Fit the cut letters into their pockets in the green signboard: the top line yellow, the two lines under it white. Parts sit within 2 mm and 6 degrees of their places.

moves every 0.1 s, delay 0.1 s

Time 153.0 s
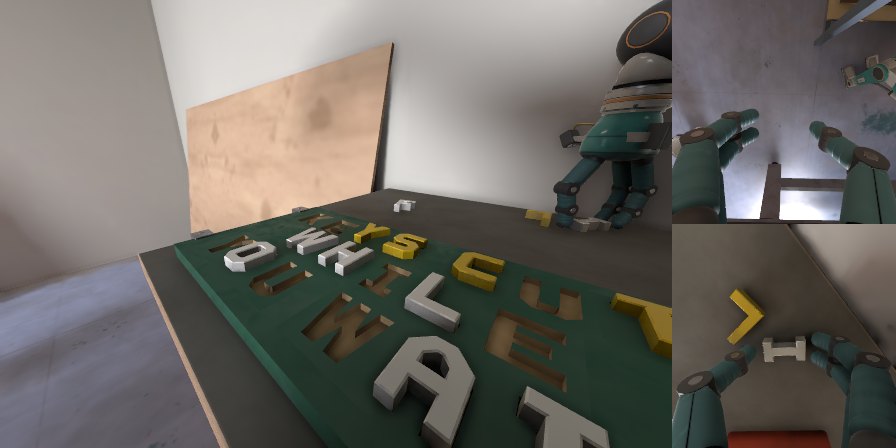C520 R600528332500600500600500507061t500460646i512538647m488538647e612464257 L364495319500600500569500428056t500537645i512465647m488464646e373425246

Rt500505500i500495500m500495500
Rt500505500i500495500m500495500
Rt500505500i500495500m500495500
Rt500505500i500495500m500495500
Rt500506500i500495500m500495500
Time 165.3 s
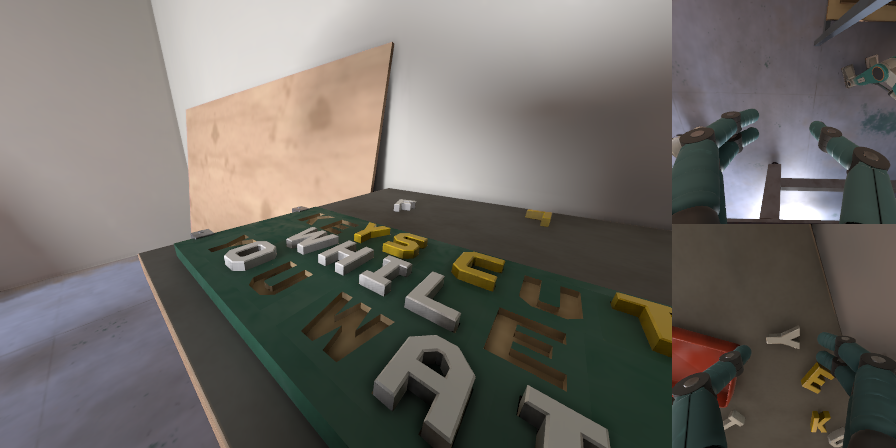C520 R633519300500600500592500540073t500454646i512545647m488544647e630457224 L364494319500600500569500428056t500537645i512465647m488464646e373425246

R499514499
R499514500t500505500i500495500m500496500
R499513500t500505500i500495500m500495500
R500510499t500505500i500495500m500495500
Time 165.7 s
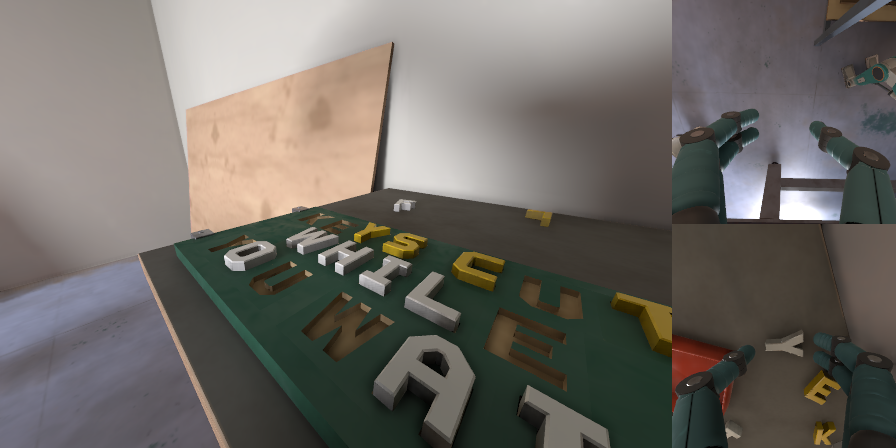C520 R632525300500600500592500540064t500459646i512540647m488541647e630459224 L364494319500600500569500428056t500537645i512465647m488464646e373425246

R500506499t500505500i500495500m500495500
R500504500t500505500i500495500m500495500
Rt500505500i500495500m500495500
Rt500505500i500495500m500494500
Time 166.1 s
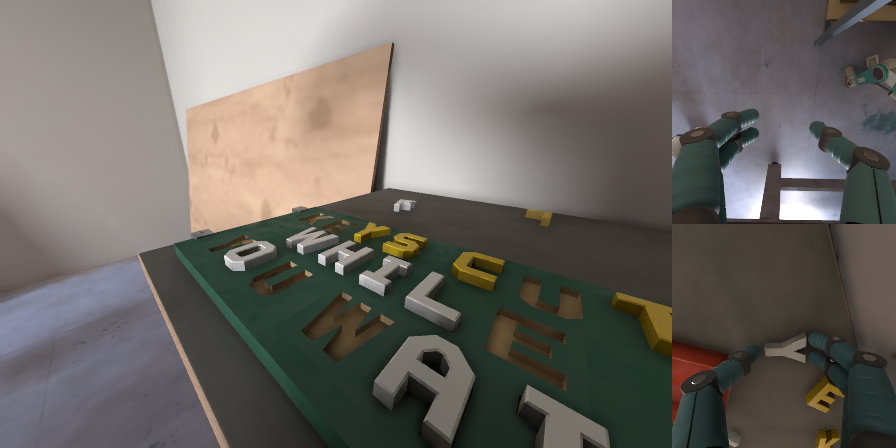C520 R632528299500600500592500540052t500465646i512534647m488535647e630460224 L364494319500600500569500428056t500537645i512465647m488464646e373425246

Rt500505500i500495500m500494500
Rt500505500i500495500m500494500
Rt500501500i500499500m500499500
Rt500506499i500496499m500496499
R500498500t500511497i500492498m500492498
